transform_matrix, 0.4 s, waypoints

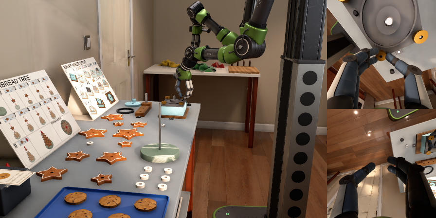R 347 -427 1163, 3 -4 -100, 29 96 -3, 27, tips 0 -23 145, 12 21 146, -12 21 146. L 417 -170 938, -3 0 -100, 76 -65 -2, 16, tips 0 18 145, 12 -15 146, -12 -16 146. Base. Camera 445 1555 1302, 4 -97 -25, -100 -5 1
right matrix: -0.957 0.289 0.028 0.347 0.288 0.957 -0.039 -0.427 -0.038 -0.029 -0.999 1.163; gripper: 0.027; thumb: 0.000 -0.023 0.145; index: 0.012 0.021 0.146; middle: -0.012 0.021 0.146
left matrix: 0.650 0.760 -0.025 0.417 0.760 -0.650 0.002 -0.170 -0.015 -0.021 -1.000 0.938; gripper: 0.016; thumb: 0.000 0.018 0.145; index: 0.012 -0.015 0.146; middle: -0.012 -0.016 0.146
base: 0.000 0.000 0.000

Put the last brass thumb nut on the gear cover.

right matrix: -0.957 0.289 0.029 0.346 0.288 0.957 -0.039 -0.427 -0.039 -0.029 -0.999 1.163
left matrix: 0.602 0.799 -0.008 0.419 0.799 -0.602 0.009 -0.170 0.002 -0.012 -1.000 0.939; gripper: 0.018; thumb: 0.000 0.019 0.145; index: 0.012 -0.017 0.146; middle: -0.012 -0.018 0.146
